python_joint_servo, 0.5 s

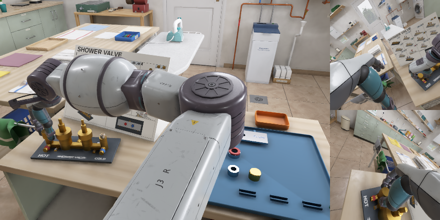R joints 137 20 -96 99 82 -53 29, 728 192 68, 0 0 -100, 56 83 0, 26, tips 21 32 153, 34 79 155, 9 76 154. L joints 133 67 -57 113 81 -98 42, 674 349 314, 0 0 -100, -100 0 0, 119, tips 21 14 152, 30 -130 154, 6 -130 154. Torso joints 270. Camera 165 -341 547, 84 19 -51, 22 -98 -1
right.servo_j([2.389, 0.345, -1.676, 1.729, 1.428, -0.919, 0.507])
right.gripper.move(0.026)
right.move_thumb(0.021, 0.032, 0.153)
right.move_index(0.034, 0.079, 0.155)
right.move_middle(0.009, 0.076, 0.154)
left.servo_j([2.318, 1.161, -0.995, 1.972, 1.409, -1.718, 0.739])
left.gripper.move(0.119)
left.move_thumb(0.021, 0.014, 0.152)
left.move_index(0.030, -0.130, 0.154)
left.move_middle(0.006, -0.130, 0.154)
torso.move(0.270)

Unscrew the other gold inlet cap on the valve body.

right.servo_j([2.375, 0.287, -1.644, 1.801, 1.121, -1.239, 1.206])
right.gripper.move(0.032)
right.move_thumb(0.022, 0.030, 0.153)
right.move_index(0.034, 0.084, 0.155)
right.move_middle(0.009, 0.080, 0.154)
left.servo_j([2.336, 1.169, -1.019, 1.974, 1.416, -1.707, 0.740])
